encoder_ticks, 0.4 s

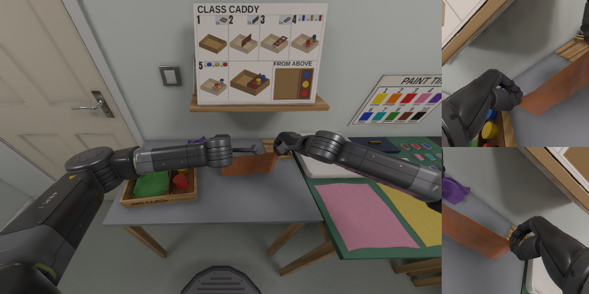R joints 72 62 -78 116 39 -55 60, 524 -234 165, 22 7 -97, 97 11 23, 0, tips 16 42 122, 23 55 124, 6 54 123, -10 43 56, -22 41 51. L joints 75 18 -83 106 25 -89 85, 511 -21 165, 23 -5 -97, -97 -1 -23, 0, tips 15 -39 125, 25 -50 125, 7 -52 125, -10 -43 56, -22 -42 51. Torso joints 297. Base. Head 0 42. Camera 94 -2 611, 72 0 -70, 0 -100 0
2865,2752,1164,3365,2491,1417,2735,0,16,42,122,23,55,124,6,54,123,-10,43,56,-22,41,51,2903,2250,1102,3254,2331,1035,3018,0,15,-39,125,25,-50,125,7,-52,125,-10,-43,56,-22,-42,51,297,0,0,2048,2047,2525

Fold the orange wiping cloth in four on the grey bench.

2864,2748,1167,3359,2490,1438,2724,0,16,48,120,22,52,123,6,52,122,-10,43,55,-21,41,51,2902,2254,1103,3265,2322,1016,3030,0,17,-54,120,22,-43,123,6,-45,122,-10,-43,56,-21,-41,51,297,0,0,2048,2048,2525
